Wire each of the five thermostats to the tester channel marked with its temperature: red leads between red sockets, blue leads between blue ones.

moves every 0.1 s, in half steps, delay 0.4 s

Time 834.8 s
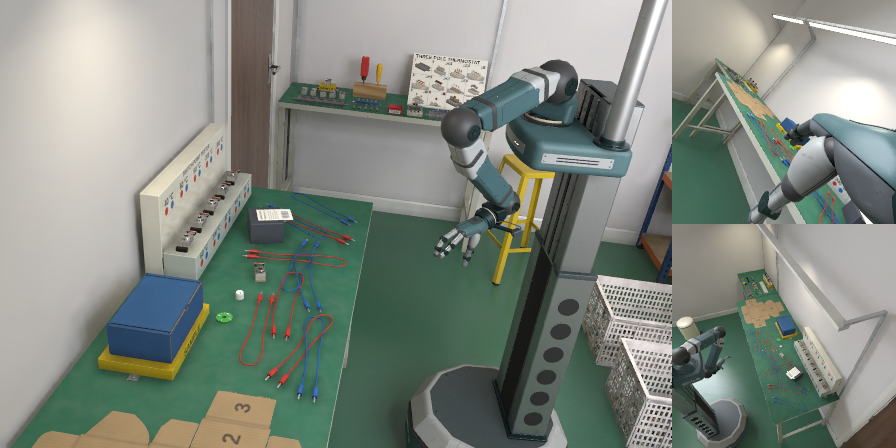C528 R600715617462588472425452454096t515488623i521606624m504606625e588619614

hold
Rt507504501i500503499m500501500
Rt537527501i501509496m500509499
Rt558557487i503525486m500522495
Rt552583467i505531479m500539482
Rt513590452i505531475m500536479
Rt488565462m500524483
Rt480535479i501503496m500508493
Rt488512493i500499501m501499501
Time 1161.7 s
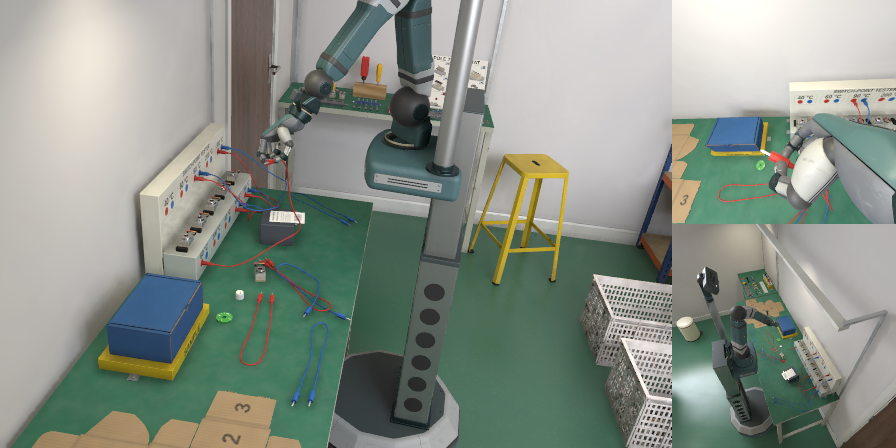C528 R472650615499575434419539545000t518536606i518557608m506545563e553542668

R405494606492552486500
R398526601493548488500
R398550594493544488500
R404572585491540489500
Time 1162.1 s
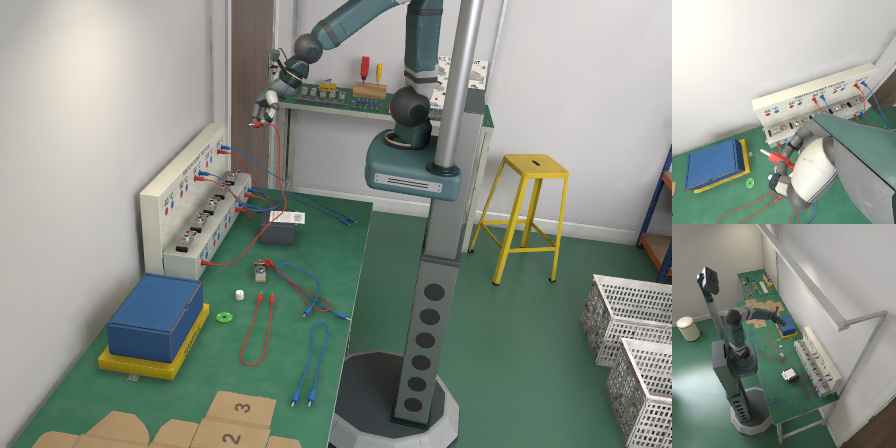C528 R460635634483572432444549567000t518536606i518557608m506545563e563541674

R413590575492538491500
R429610560493534493500
R445626548493528493500
R463636532493524493500i507475479
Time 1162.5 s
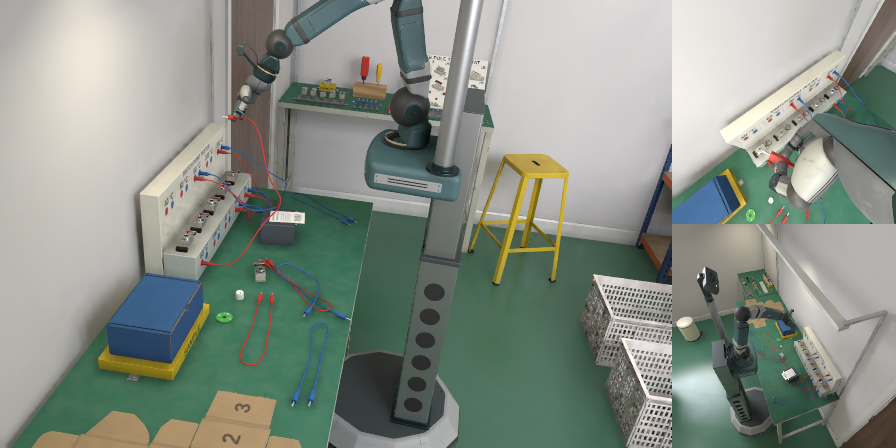C528 R441640653468570436472557577000t518536606i518557608m506545563e547543672

R478642518493520493500
R487644510494518494500
R491640508494516494500
R486626508496514493500
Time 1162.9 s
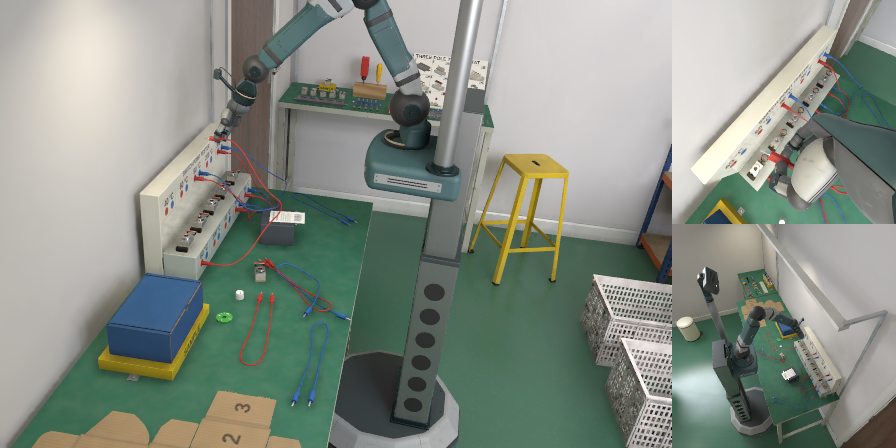C528 R427663663459569440493563578000t518536606i518557608m506545563e524551673

R478606506497512495500
R465578508
R456552509500504500500
R457534510500504500500
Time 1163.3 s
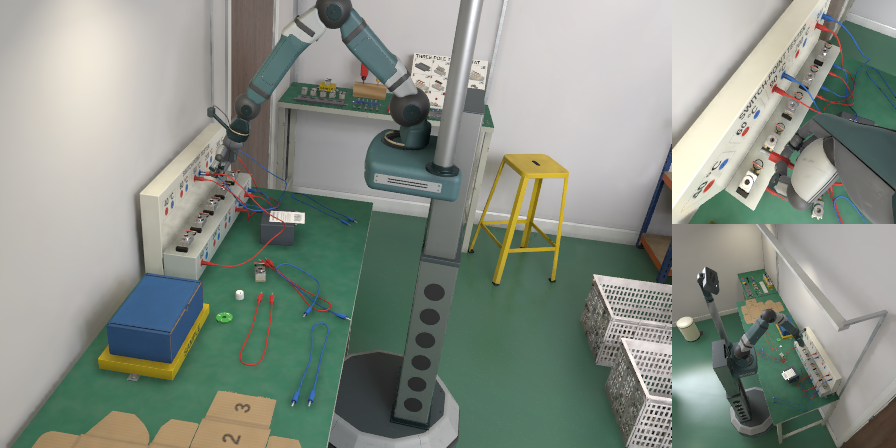C528 R424691665456569443506566575000t518536606i518556608m506545563e505565673

R463524509t504524484i506476480
R477512505t503521487i505479483m500500499
Rt502517491i504482487m500501498
Rt502513494i503485490
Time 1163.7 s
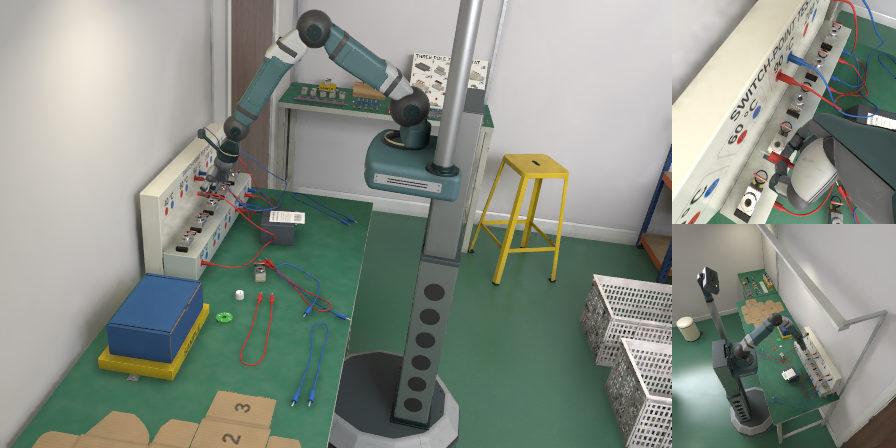C528 R417706666455569444510567574000t518536606i518556608m506545563e493578673

Rt502511495i503486491
R498500501499502503500m500500501
R492498503498504508500
R486498504498506515500
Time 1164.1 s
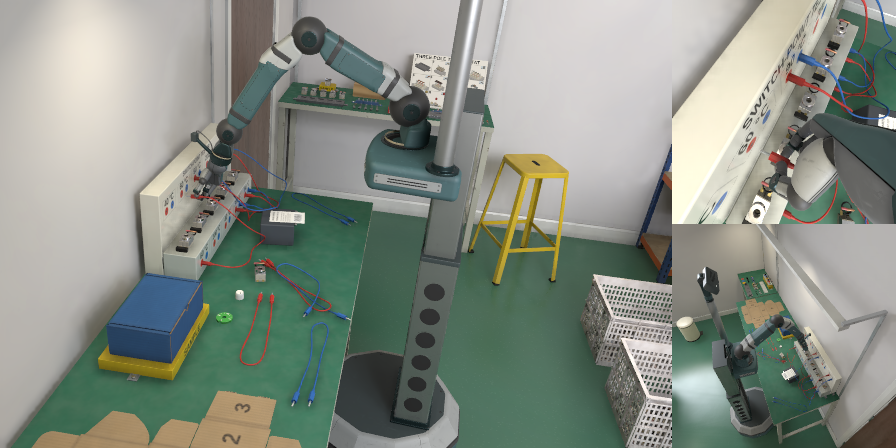C528 R413708667454569444511567574001t518535606i519556608m506546561e490583673

R482498504
R479500504499502506500
R479500504
R482498504
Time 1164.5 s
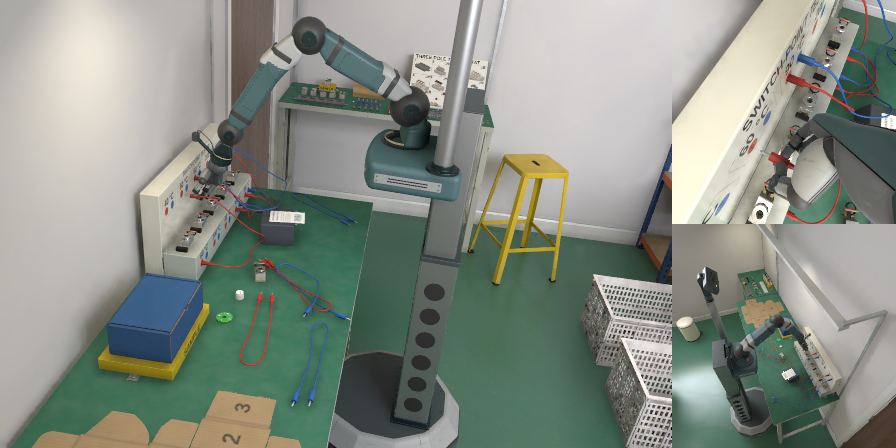C528 R412708667450567445510568573001t518535606i519556608m506546562e490583673

R489498502
Rt503515493i504485489m500499501
Rt503518490i504482486
R497500499500500500500t504520488i505480484
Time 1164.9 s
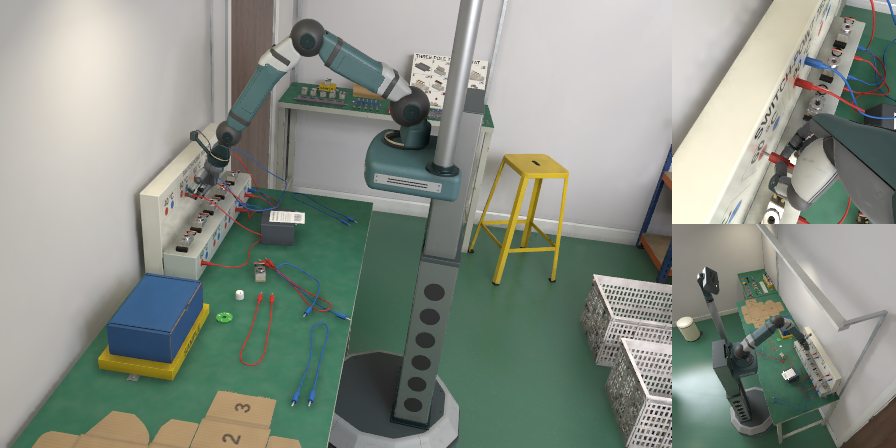C528 R408708668447565445508568573001t518535606i519556608m506546562e489585674

Rt504523486i506478482
Rt503519489i504482486
Rt501507497i501493496
Rt500499500i500501500
Rt500496500i500503500
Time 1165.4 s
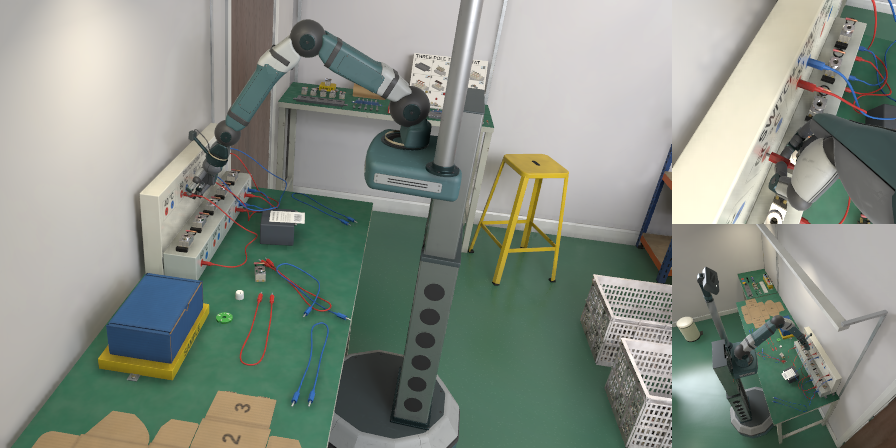C528 R407708668447565445508568573001t518535606i519556608m506545563e489585674

Rt500494500i499505500
Rt500494500i499507499m500499505
Rt500498500m500499506
Rt500501500i500503499m500500506
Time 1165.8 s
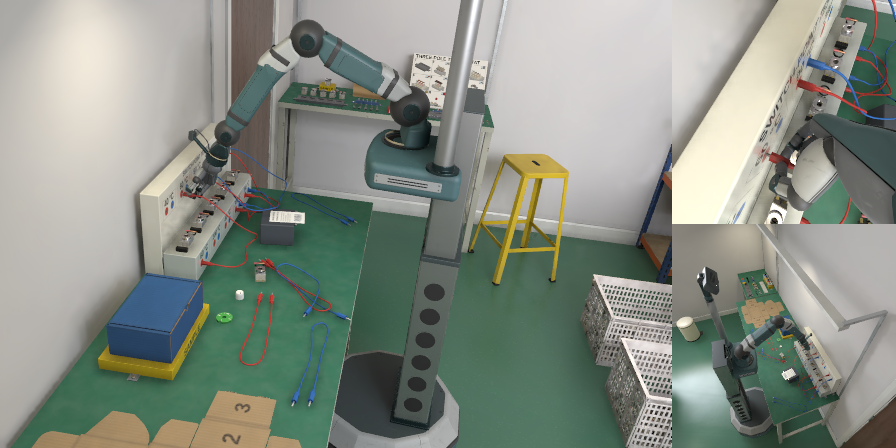C528 R407708668447565445508568573002t518534606i518557609m506545563e489585674

R504500500m500500506
R518502496499502498500i500499500m500500505
R530504491498502497500m500499504
R524504492500502496500m500500502
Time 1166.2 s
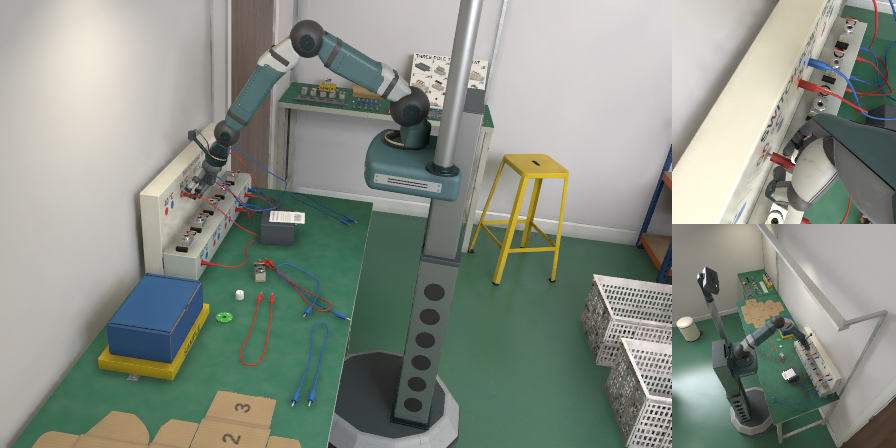C528 R406708668447565445508568573010t518529606i518564608m506544567e489585674

Rm500500502
hold
R500500500500500500500m500500501
hold
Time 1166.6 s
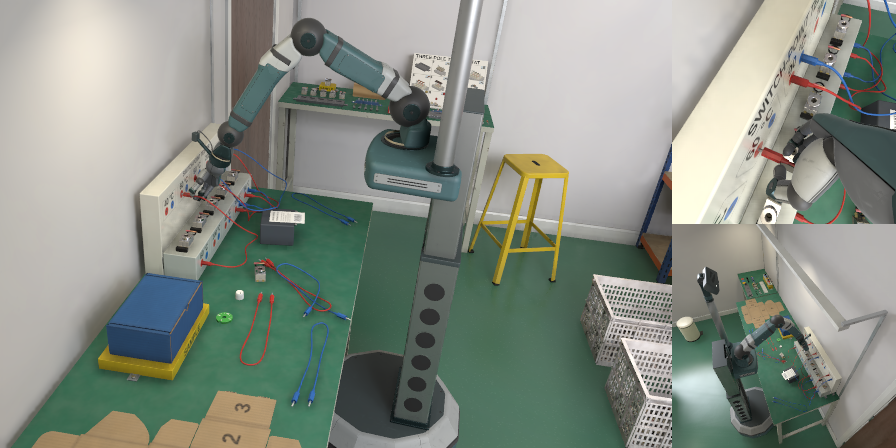C528 R411708667447565445510569572008t518530606i518564608m506543573e490584673

Rt500505500i501495500
hold
R500498500
Ri500495500
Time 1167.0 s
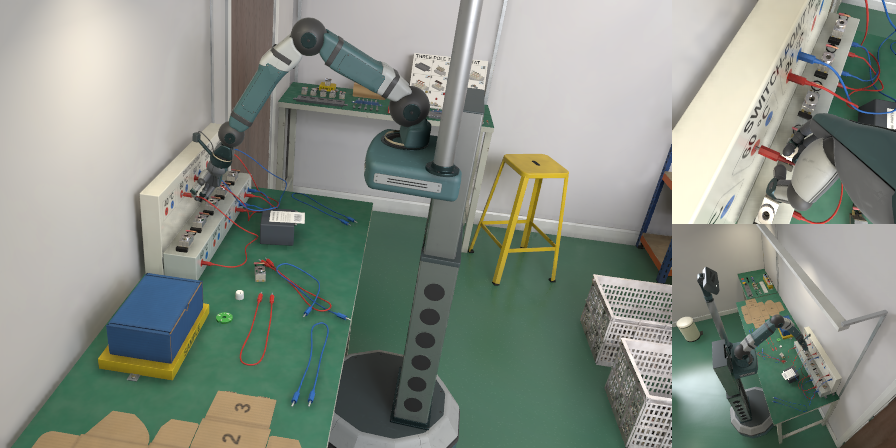C528 R411709666448565445511569572008t518531606i518564608m506543574e490584673

Ri500495500
Rt500501500i500495500
Rt500502500i501495500
Rt500503500i500499500
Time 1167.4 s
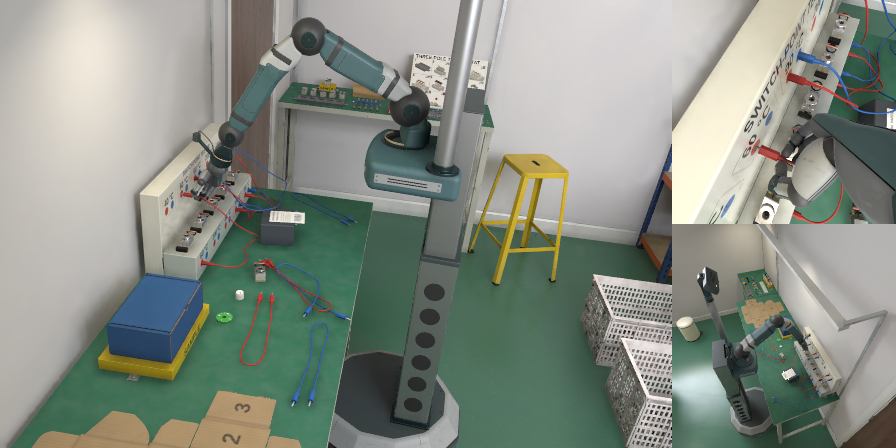C528 R411708666448565445511569572001t518535606i519559608m506543574e490584673

Rt500501499i501497498
Rt501509495i502490494m500500498
Rt502515491i503484490m500500497
Rt502517490i503483489
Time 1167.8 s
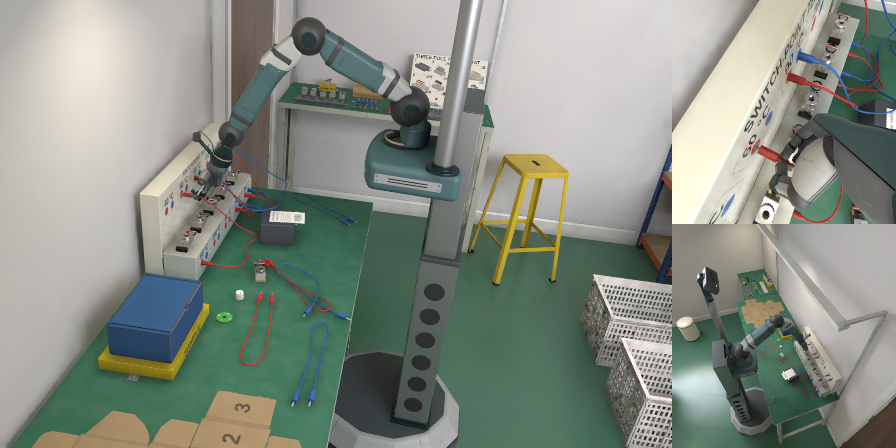C528 R411708666448565445511569572000t518536606i519555609m506543574e490583673

Rm500500497
Rm500500497
Rm500500497
Rm500500497
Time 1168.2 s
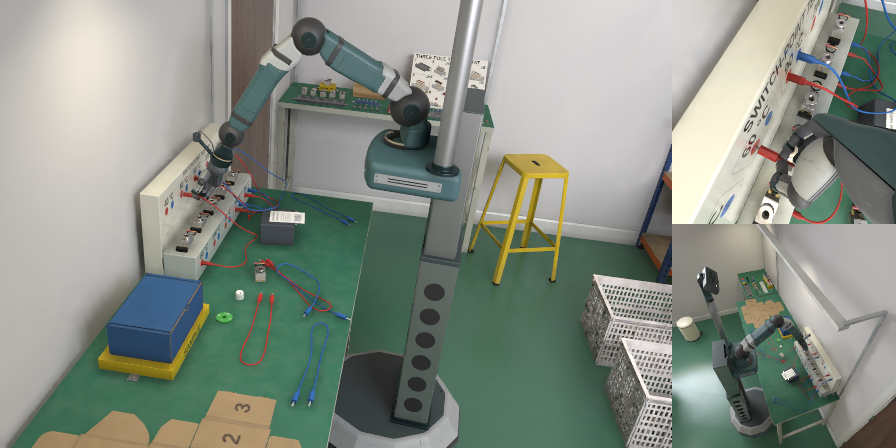C528 R411708666448565445511569572000t518538606i520553607m506543572e490583673

hold
R498500501m500500497
R489500502
R478498502m500500497
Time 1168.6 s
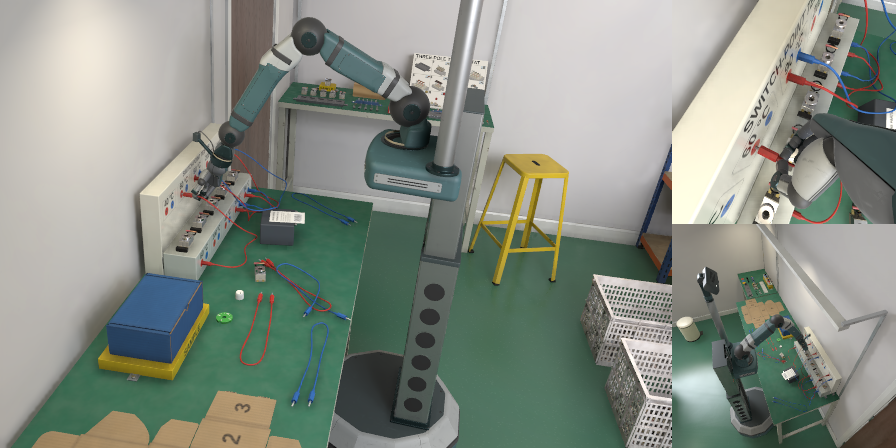C528 R411708666448565445511569572000t518538606i519552607m506544569e490583673

R471496502
R466494502
R468496501m500501498
hold
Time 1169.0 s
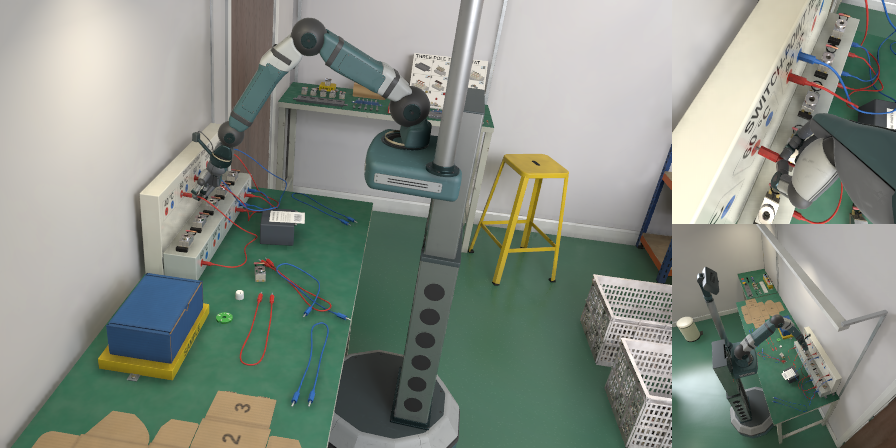C528 R410709667448566445511569572000t517538606i519552607m506544566e490584673

hold
hold
R478498499
R483498499
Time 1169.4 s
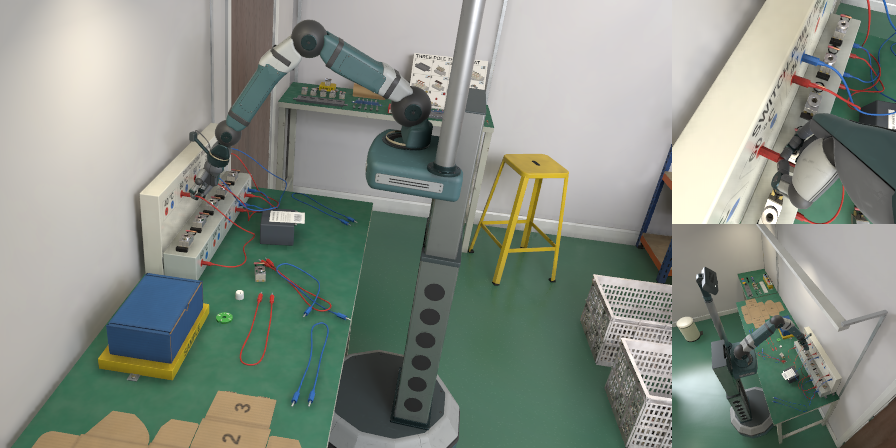C528 R409708667448566446512569572000t517539605i519553607m506544563e489585673

R490498499
R494500499
R496500498
hold
R494500499
